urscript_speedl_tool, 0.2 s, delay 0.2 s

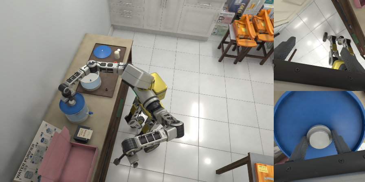R -528 1369 749, 0 100 0, 62 0 79, 58. L -25 1083 245, 0 100 0, -49 0 87, 110. Base. Camera 1591, 1 85 53, 100 -1 0

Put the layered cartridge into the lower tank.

speedl(in_tool([-0.003, -0.001, 0.006, 0.00, 0.00, 0.00]), a=5) # right
rq_move(84) # right
speedl(in_tool([0.000, 0.000, 0.000, 0.00, 0.00, 0.00]), a=5) # left
rq_move(0) # left
set_base([0.000, 0.000, 0.00])
